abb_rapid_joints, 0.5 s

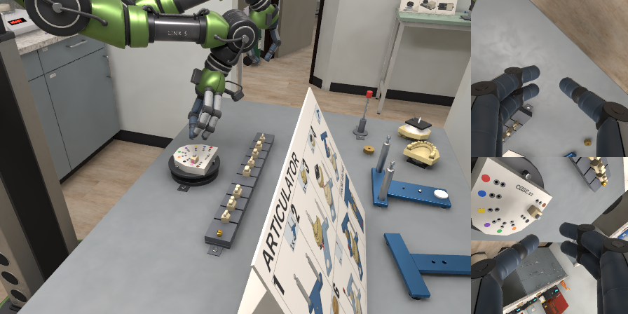R joints -36 35 49 8 -114 95, 504 8 121, -3 -69 -73, 69 -54 48, 23, tips 0 -21 146, 12 20 147, -12 20 146. L joints 22 11 101 -9 -72 -167, 550 426 173, 0 0 -100, 82 57 0, 22, tips 0 20 145, 12 -19 147, -12 -19 147. Torso joints 829. Base. Camera 773 -628 500, -23 81 -54, 96 28 2
T_ROB_R: MoveAbsJ [-35.7,35.5,49.4,8.0,-113.7,94.8], vmax, fine, tool0;
T_ROB_R: g_MoveTo 23.1;
T_ROB_R: Set_thumb [0.0,-20.6,145.6];
T_ROB_R: Set_index [11.5,19.6,146.7];
T_ROB_R: Set_middle [-11.5,19.6,146.3];
T_ROB_L: MoveAbsJ [21.7,10.8,100.6,-8.9,-72.4,-167.0], vmax, fine, tool0;
T_ROB_L: g_MoveTo 22.2;
T_ROB_L: Set_thumb [0.0,20.2,145.2];
T_ROB_L: Set_index [11.5,-19.3,146.8];
T_ROB_L: Set_middle [-11.5,-18.9,146.7];
Set_torso [828.7];
Set_base [0.0,0.0,0.0];

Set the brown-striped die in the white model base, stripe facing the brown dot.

T_ROB_R: MoveAbsJ [-35.5,17.6,81.0,-0.6,-112.9,80.2], vmax, fine, tool0;
T_ROB_R: Set_thumb [0.0,-20.5,145.6];
T_ROB_R: Set_index [11.5,19.7,146.7];
T_ROB_R: Set_middle [-11.5,19.8,146.2];
T_ROB_L: MoveAbsJ [20.0,10.2,100.5,-8.1,-72.0,-165.7], vmax, fine, tool0;
T_ROB_L: g_MoveTo 22.5;
T_ROB_L: Set_thumb [0.0,20.3,145.1];
T_ROB_L: Set_index [11.5,-19.5,147.3];
T_ROB_L: Set_middle [-11.5,-19.2,146.8];
Set_base [-0.1,0.0,0.0];
